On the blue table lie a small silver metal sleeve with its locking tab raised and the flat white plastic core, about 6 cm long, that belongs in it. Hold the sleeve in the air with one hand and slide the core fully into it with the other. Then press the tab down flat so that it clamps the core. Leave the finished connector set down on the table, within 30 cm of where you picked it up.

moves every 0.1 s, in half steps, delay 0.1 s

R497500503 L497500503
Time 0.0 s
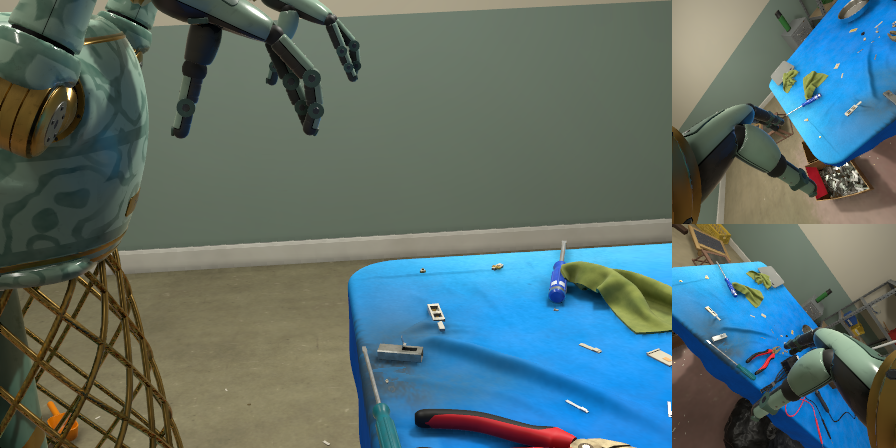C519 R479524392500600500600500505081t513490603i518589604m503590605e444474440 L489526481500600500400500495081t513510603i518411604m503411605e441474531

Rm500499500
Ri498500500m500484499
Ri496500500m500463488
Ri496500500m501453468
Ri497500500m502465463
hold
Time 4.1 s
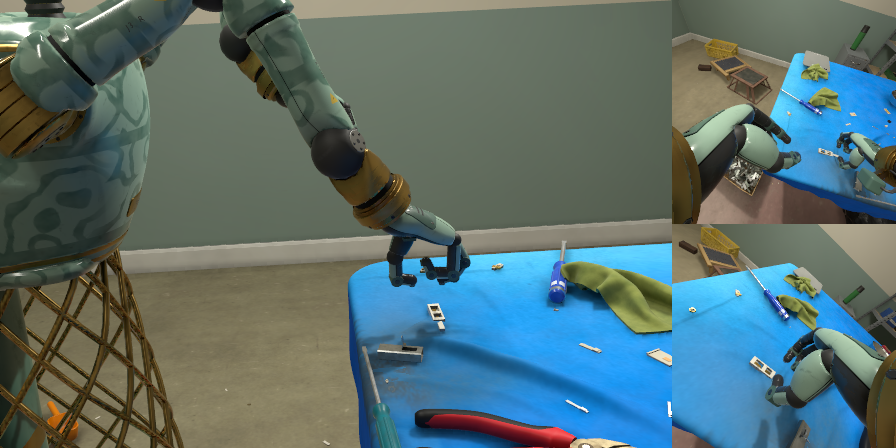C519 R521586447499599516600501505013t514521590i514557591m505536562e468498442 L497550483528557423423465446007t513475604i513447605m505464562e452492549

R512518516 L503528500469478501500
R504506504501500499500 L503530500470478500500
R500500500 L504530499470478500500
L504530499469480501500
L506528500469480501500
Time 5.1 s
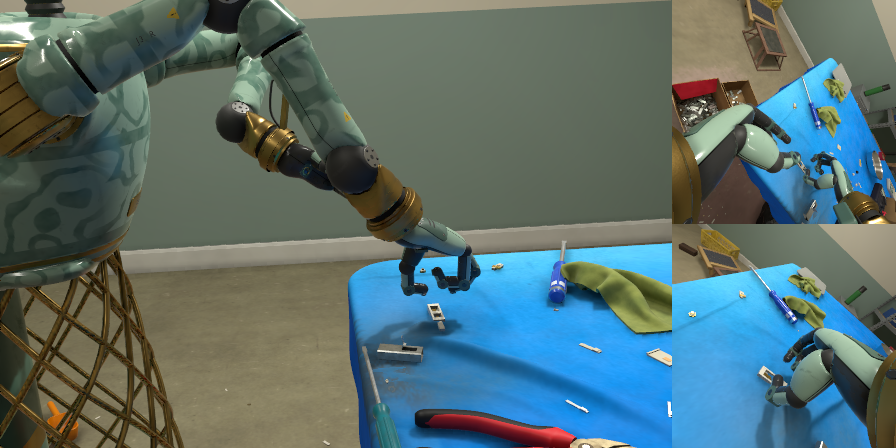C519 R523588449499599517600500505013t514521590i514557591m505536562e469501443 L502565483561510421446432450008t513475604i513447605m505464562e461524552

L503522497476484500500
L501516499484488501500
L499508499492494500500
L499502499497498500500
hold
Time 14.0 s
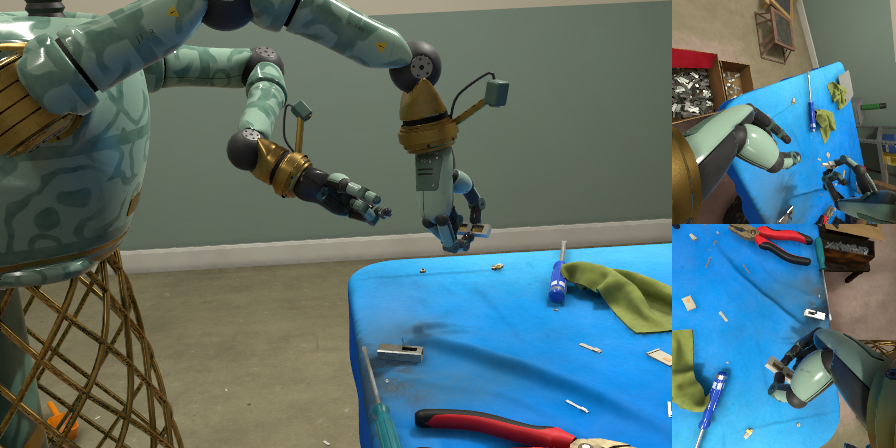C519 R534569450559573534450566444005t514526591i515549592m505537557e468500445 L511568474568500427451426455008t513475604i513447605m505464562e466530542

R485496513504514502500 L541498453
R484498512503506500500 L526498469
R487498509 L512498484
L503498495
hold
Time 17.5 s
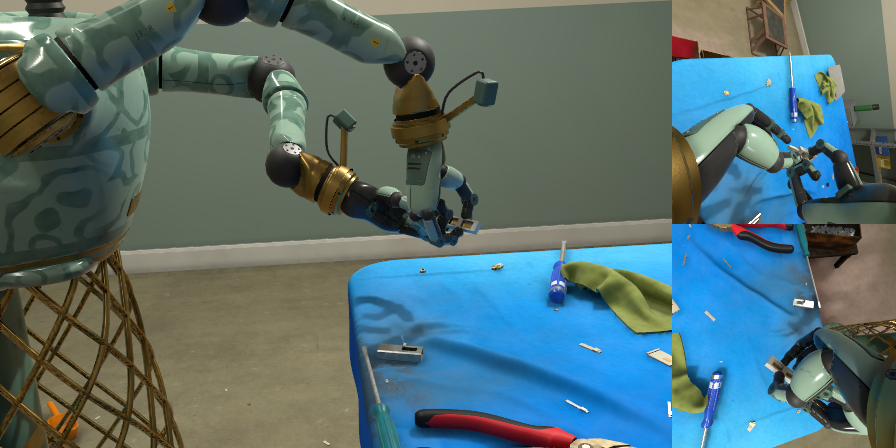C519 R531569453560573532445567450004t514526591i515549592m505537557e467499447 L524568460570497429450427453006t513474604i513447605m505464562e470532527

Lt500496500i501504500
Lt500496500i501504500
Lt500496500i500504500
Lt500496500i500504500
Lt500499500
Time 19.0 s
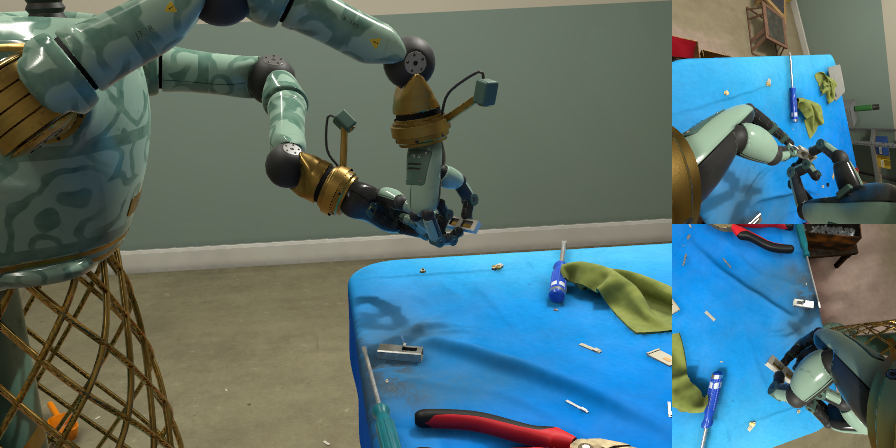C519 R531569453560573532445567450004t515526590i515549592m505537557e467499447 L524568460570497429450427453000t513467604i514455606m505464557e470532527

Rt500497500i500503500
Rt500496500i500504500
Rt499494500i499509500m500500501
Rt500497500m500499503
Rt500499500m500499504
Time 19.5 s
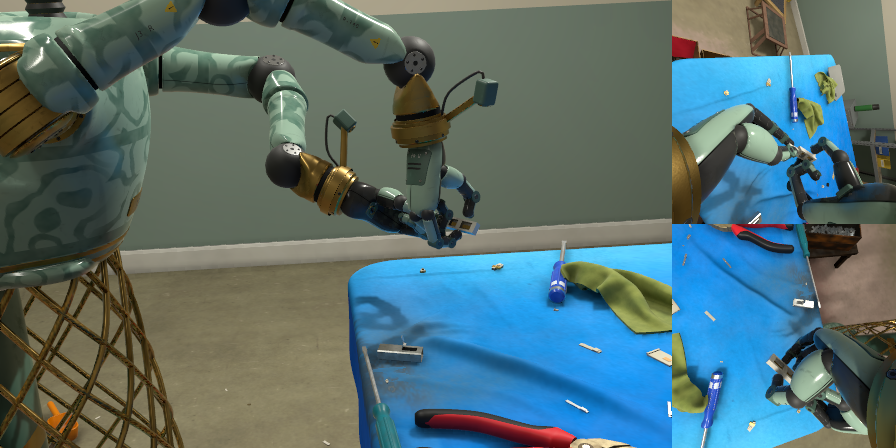C519 R531569453560573532445567450014t514520590i515556592m505537557e467499447 L524568460570497429450427453000t512467604i514455606m505464556e470532526

Rm500500504
hold
hold
hold
R492494497
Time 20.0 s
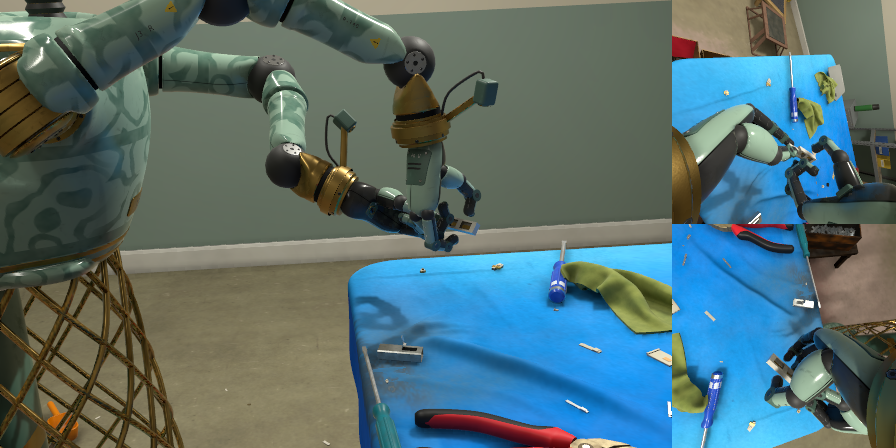C519 R531569453560573532445567450015t514520590i514559592m505537562e467499447 L524568460570497429450427453000t512467604i514455606m505464556e470532526

R483486493
R475476490
R472470487 Lt502494498m500499500
R477474489
R482482492
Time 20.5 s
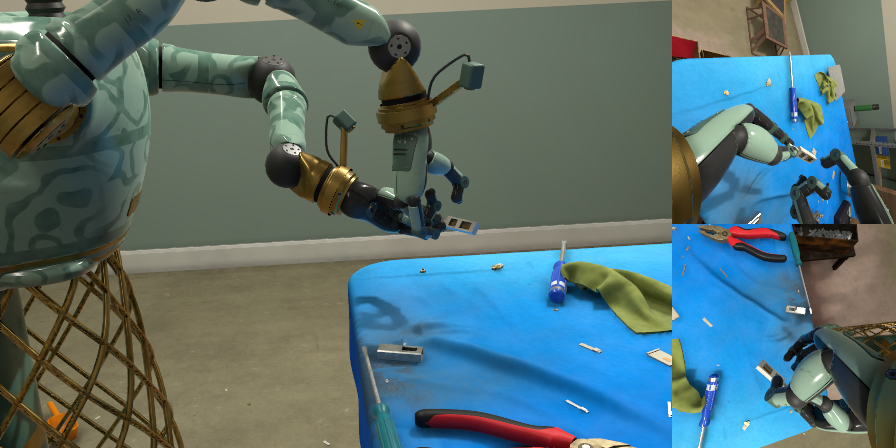C519 R527563450561573532446567450016t514520590i514559592m505537562e462492446 L524568460570497429450427453000t513467604i514454606m505463556e470532527

R489492497
hold
hold
hold
Rt500498503i499503504
Rt500490511i498512511
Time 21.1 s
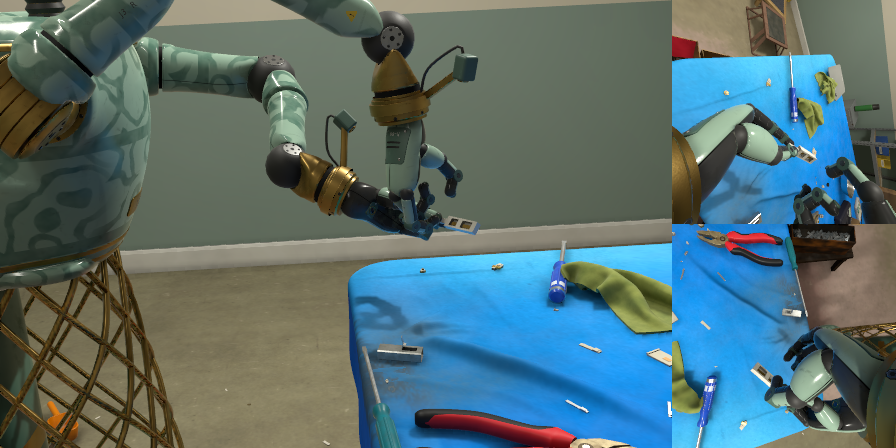C519 R526562450560573532445567450016t514520591i514560593m505537562e461490446 L524568460570497429450427453000t513466604i514454606m505463556e470532526

Rt501478514i498523512
Rt501475509i500522507
Rt499480502i501516500
Rt498490499i501507499
Rt498495499
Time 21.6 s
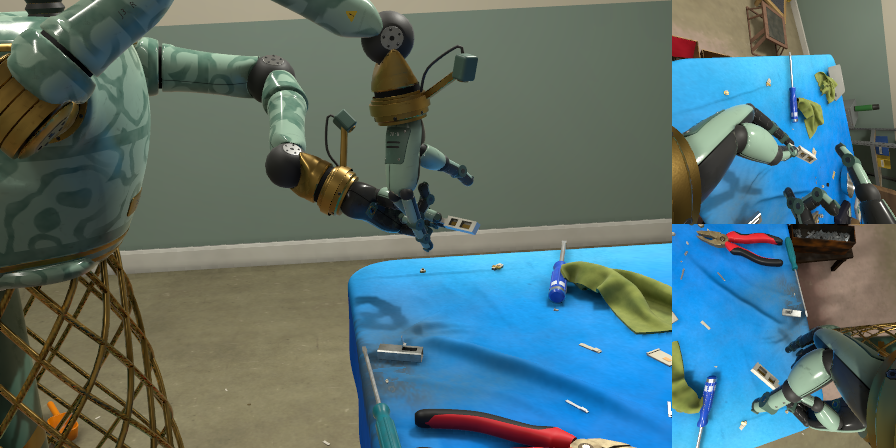C519 R526562450560573532445567450058t514492604i513588604m505537562e461491446 L524568460570497429450427453000t513466604i514454606m505463556e470532526

hold
Rt500504501i500494502
R496500498503496497500t500515501i500489501 L490500506
R495502494506494495500t500515501i500489501 L482500516
R491506490509490489500t500511500i500489500 L471500531499502499500
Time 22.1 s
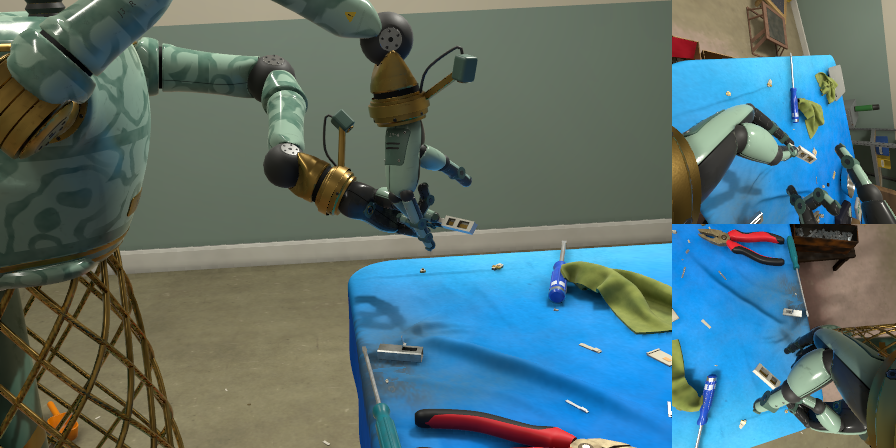C519 R525562449561571535448569450043t513502605i513578606m505537562e461489445 L522568462570497429450427453000t513466604i514454606m505463556e470532528

R489510488514484485500t500510500i500489500 L465500545499506499500
R487512485518480481500t500512500i500488500 L470502554502510496500
R485514484518480478500t500512500i500489500 L482500558503518492500
R486516481516482475500t500499500i500499500 L498500561505524490500
R486518481513484472500t500503499i500495499m500500499 L509500561505530490500
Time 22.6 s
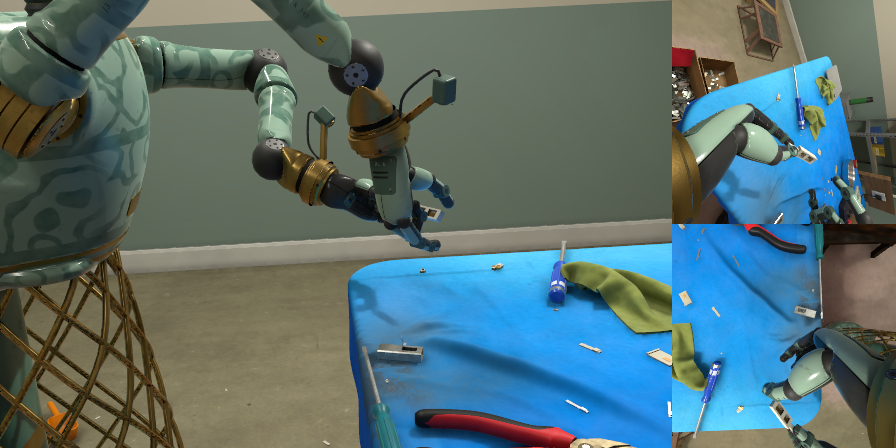C519 R523565446565553555471584454022t513515605i513564606m505537562e460485429 L517568476560495420440431460000t513466604i514454606m505463556e465530546

R484518482507486469500t500503500i500495500m500500501 L515500562505532488500
R483518481503490468500t500504500i500495500 L513498563505532488500
R481520479499496469500t499500500i499500500m500500501 L512498562505532488500
R481520479493500468500t500505499i500495499m500500499 L512496556504532486500
R484516485492502475500t500501500i500498500m500500499 L510500547505526490500
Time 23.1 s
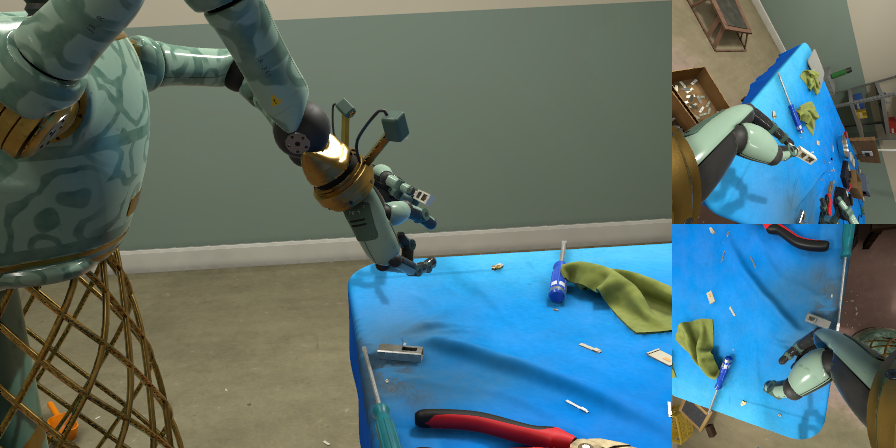C519 R519570441573531561500589454018t513518604i513559605m505537562e462489413 L520567492532492406423440479000t513466604i514454606m505463556e452535562

R488510489490504482500t500505499i501495499m500500499 L508504542507518493500
R491508490489504488500t500500501i500502500m500500501e511506525 L507502534506516495500
R489510488488504489500m500500501 L505500533505514493500
R487512488484508491500t500499500 L508496539502520490500
R484514485476512492500 L513496547503528489500
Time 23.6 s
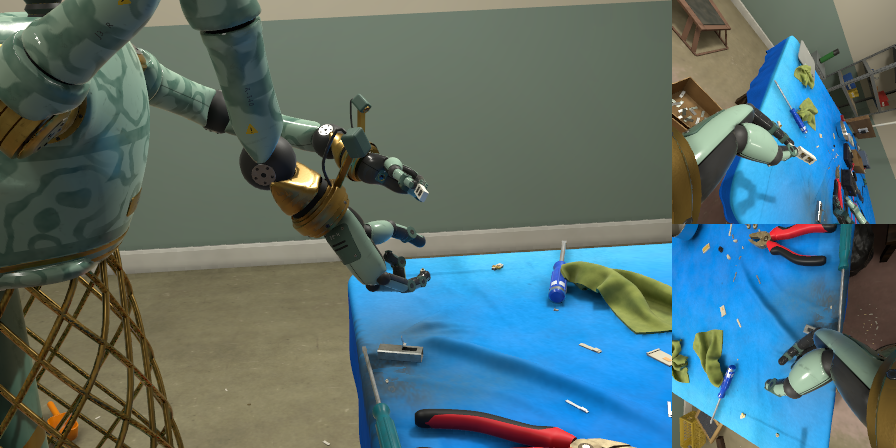C519 R516573438579529554509582444016t513520605i513559605m505537562e465491418 L523568503515497401417446489000t513466604i514454606m505463556e444551561

R483514483471512494500 L513496553502530487500e536498471
R484512485467512500500 L511496552503528489500e550480469
R487512485467512505500 L508496539505522490500e550480466
R487510485468512512500 L503496524503514492500e541482471
R487508485471510515500e485504564 L499496511502508496500t501495499i501507498e528488478
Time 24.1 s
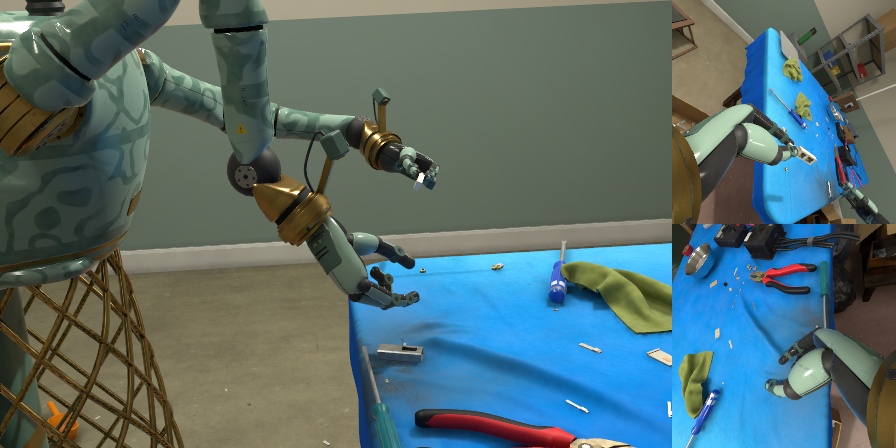C519 R513576434583542537502564423016t513520604i513559605m505537563e466492435 L525568515493499400412453507000t513466604i514454606m505463556e452549555

R487508488471508515500e487510554
R489508491476506516500e487510549
hold
R497500497497502503500
hold
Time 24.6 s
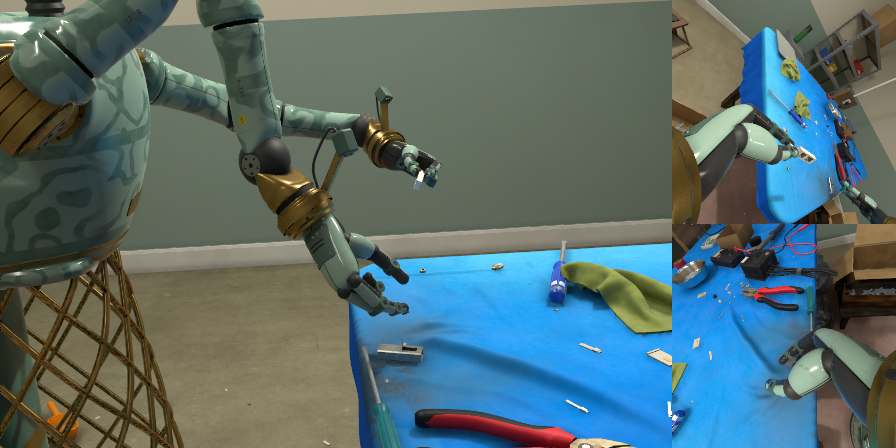C519 R511578431579557523491548413016t513520604i513559605m505537563e462492448 L526568516491499400411454509000t513467605i514455606m505463556e455547553

hold
hold
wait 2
L492496494
hold
hold
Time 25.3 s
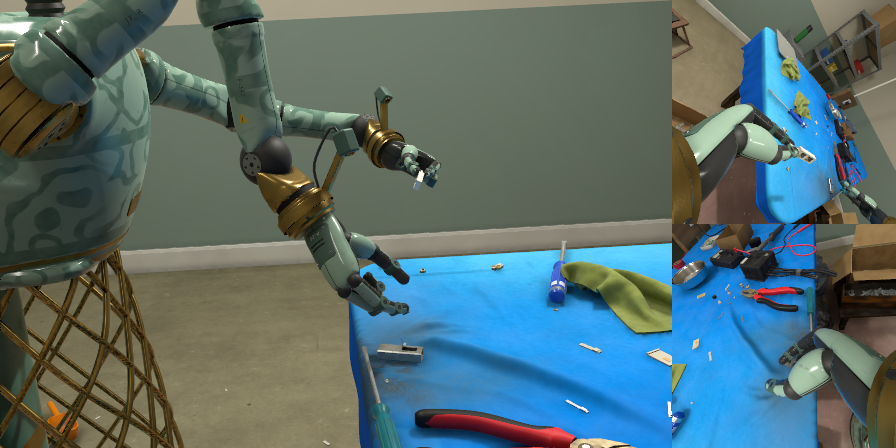C519 R511578431579557523491548413016t513520604i513559605m505537563e461492448 L525568515491499400411454509000t513467605i514455606m505463556e454547554

hold
Re508502488
Re515500465
Re520500447
R497502497e521504439
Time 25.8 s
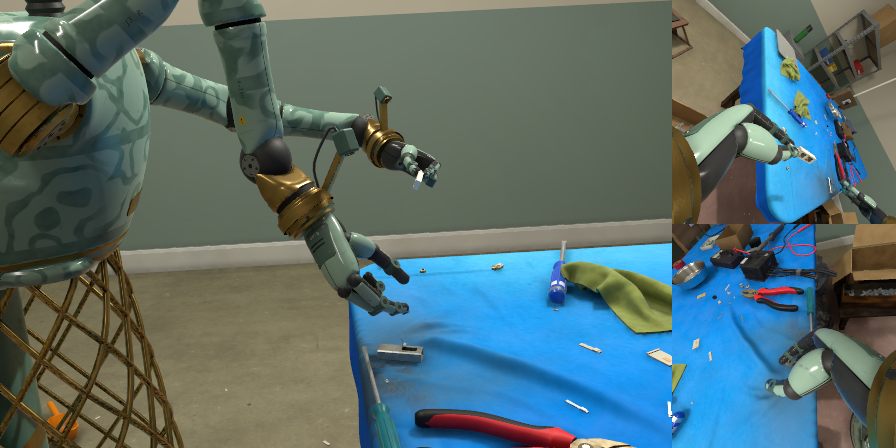C519 R511578431579557522491548413016t513520604i513559605m505537563e464492441 L525568515491499400411454509000t513467605i514455606m505463556e454547554

Re521508436
Re518512433
Re517518432
R499500499499500501500e513520446
R497500497496500504500
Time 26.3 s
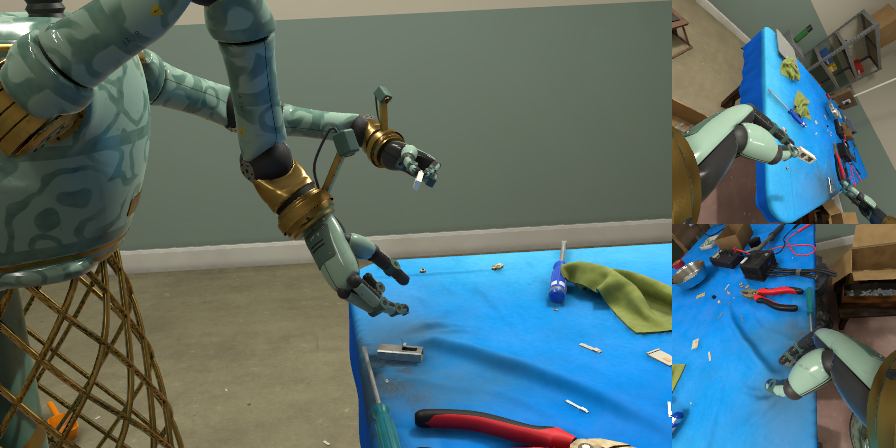C519 R511578431579558522490547412016t513520604i513559605m505537563e468495424 L525568515491499400411454509000t513467605i514455606m505463556e454547554

R495502494492500509500
R493506493485502516500
R492508491479502519500
R491508490476502521500
R492508488476504524500
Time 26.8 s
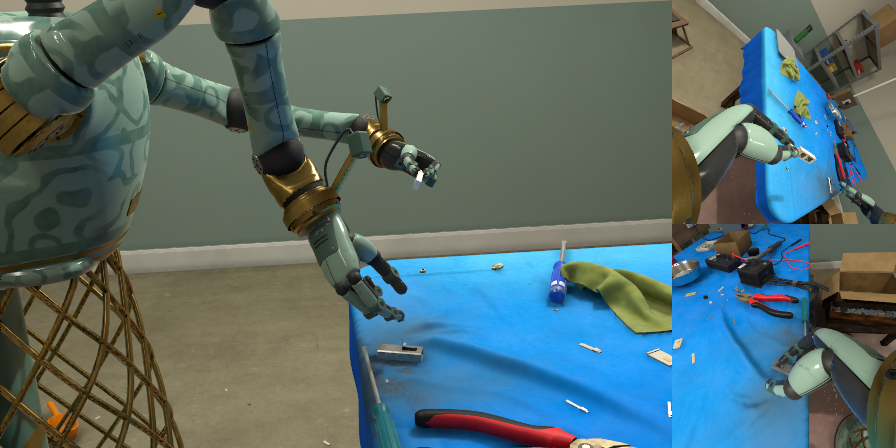C519 R509580429569571511483531406016t513520604i513559605m505537563e468495429 L525568515491499400411454509000t513467605i514455606m505463556e454547554

R492508488476504524500
R492508488476502524500
R492508488476502524500
R492508491480502520500
R493506493485502513500
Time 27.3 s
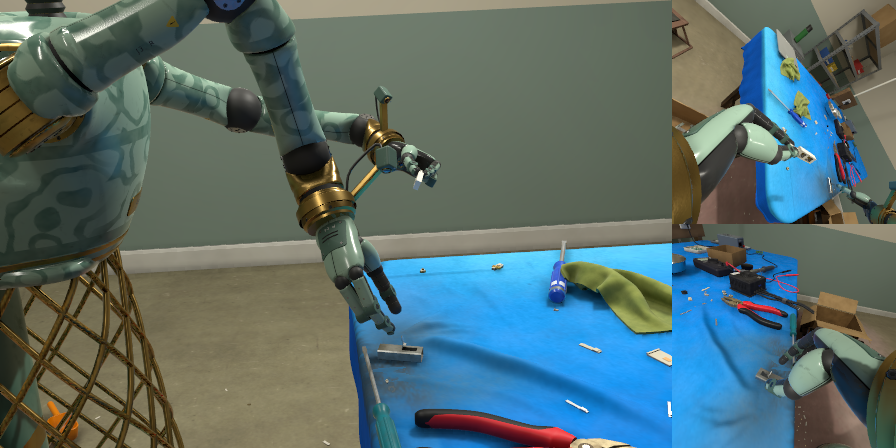C519 R507583426551585492476505403016t513520604i513559605m505537563e470499434 L525568515491499400411454509000t513467605i514455606m505463556e454547554

R496504496491502508500
hold
R497500497
hold
hold
hold
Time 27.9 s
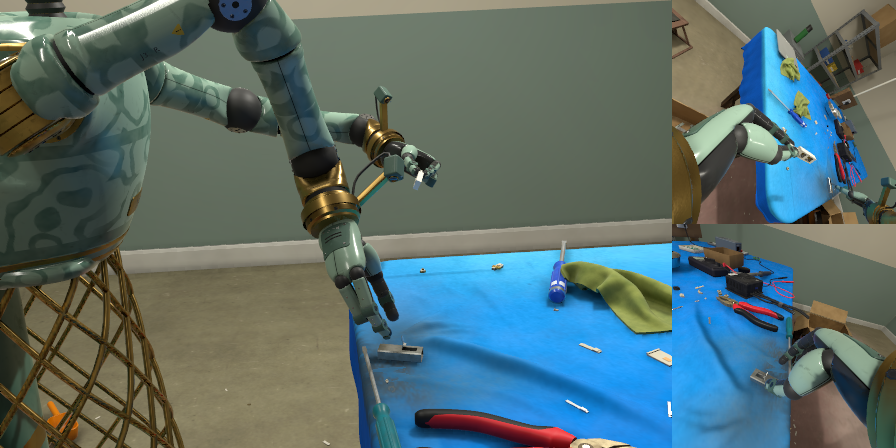C519 R507583425548587488475500403016t513520604i513559605m505537563e470500435 L525568515491499400411454509000t513467605i514455606m505463556e454547554

hold
hold
R499500496
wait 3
R499506499
R499514499
R497522497500502500500
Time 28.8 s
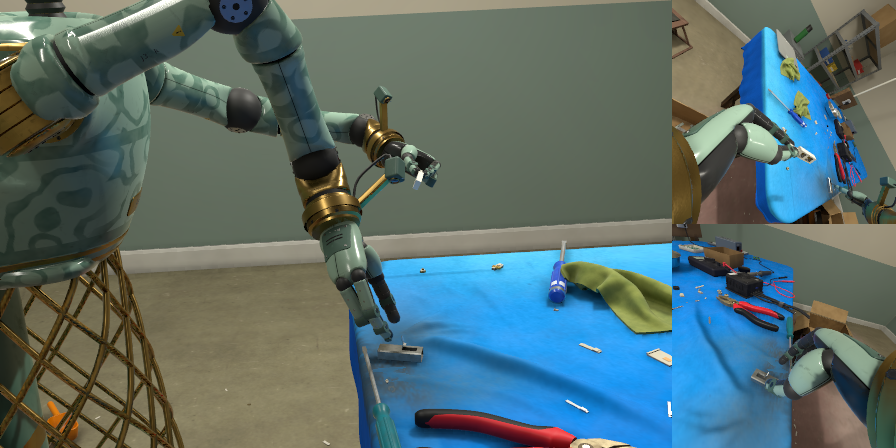C519 R507585425548587488475500403016t513520604i513559605m505537563e471502435 L525568515491499400411454509000t513467605i514455606m505463556e454547554

R497528497
R497526497
R497522497
R497514497
R497508500
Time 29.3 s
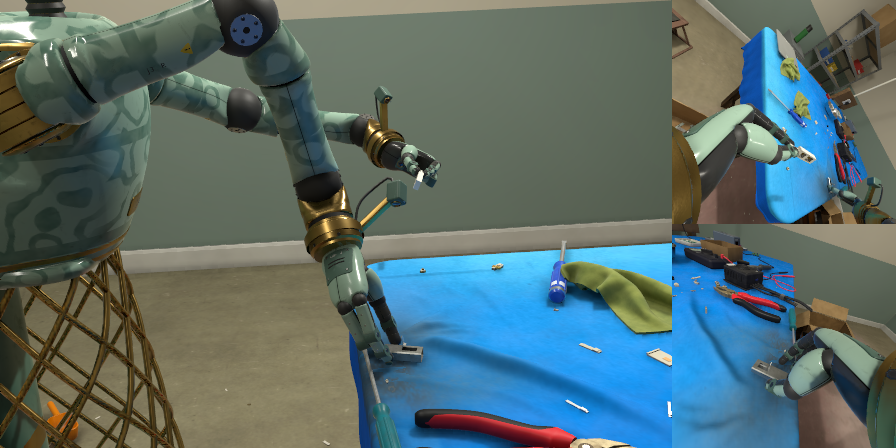C519 R507591425548587487474500403016t513520604i513559605m505537563e472506436 L525568515491499400411454509000t513467605i514455606m505463556e454547554

R497504500
hold
Rt499500500
Rt499504500i500496500m500500499
Rt500506499i501494499m500500497
hold
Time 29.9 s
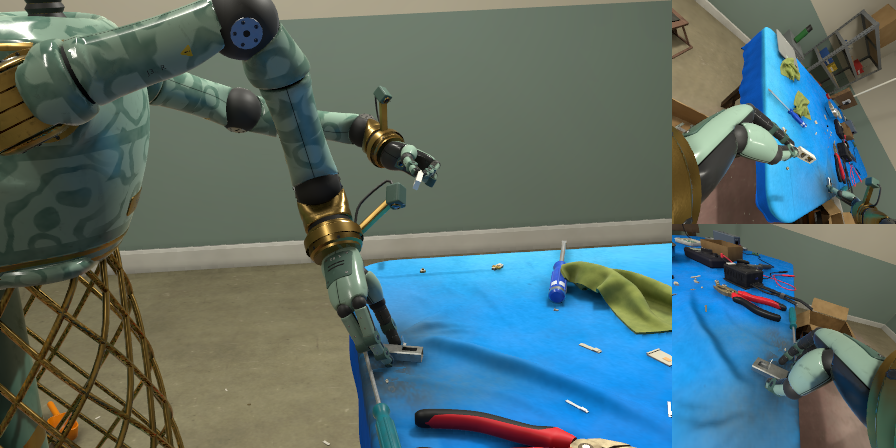C519 R507591425548587487474500403012t514522604i513557605m505537561e473507436 L525568515491499400411454509000t513467605i514455606m505463556e454547554

Rt499506499i500495499m500500497
Rm500500497
hold
Rt499504500i500497500m500500497
Rt499504499
Rt499505499i500497499m500500498
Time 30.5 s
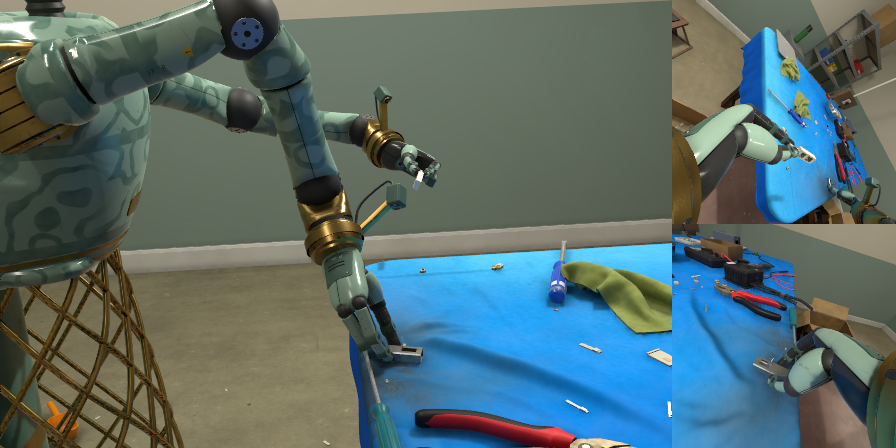C519 R507591425548587488474500403006t514526604i513553605m506537556e473507436 L525568515491499400411454509000t513467605i514455606m505463556e454547554

Rt499505499i500496499m500501498
hold
Ri501496499
Rt499505499
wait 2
R497498497
R497494497
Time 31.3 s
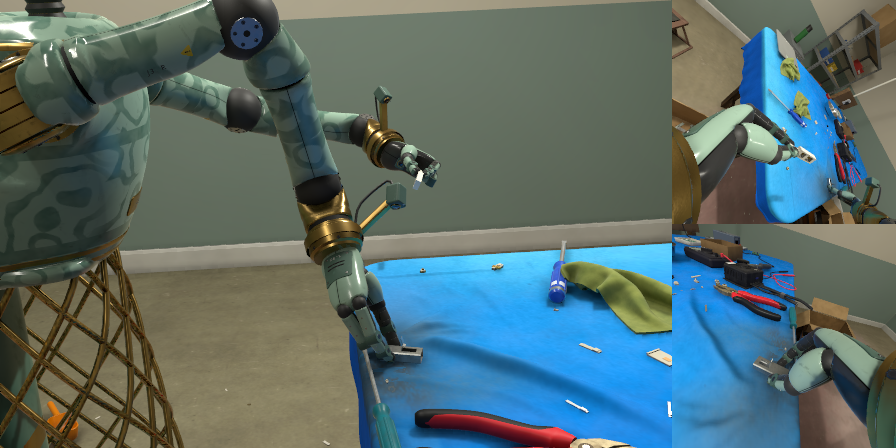C519 R507591425548587488474500403006t513527604i513553604m506538554e473507436 L525568515491499400411454509000t513467605i514455606m505463556e454547554

R497484497
R499474499t500502500i500498500m500499501
R499470501497496500500m500499502
R498470507496488501500
R501478513494478502500t501504499i500496499m500500502
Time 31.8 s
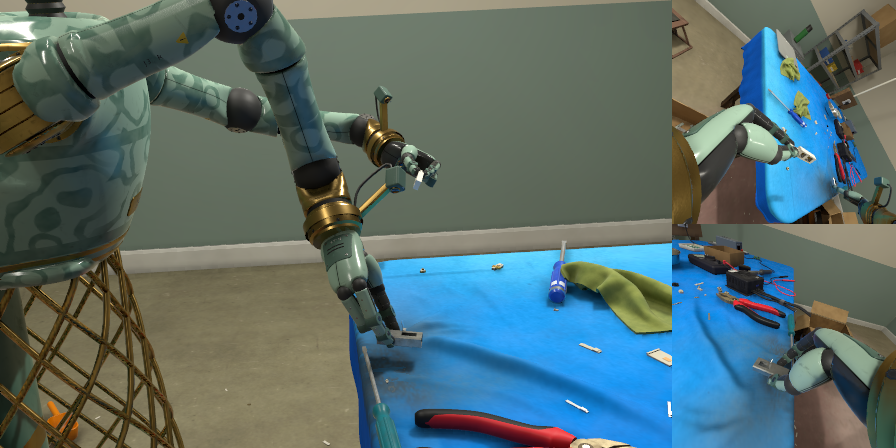C519 R507585426548587488478499402006t513526605i513553605m506537556e471502436 L525568515491499400411454509000t513467605i514455606m505463556e454547554

R502486517491472502500
R503492521491468502500
R503496524491464502500
R503498524492464500500
R501500526490464498500
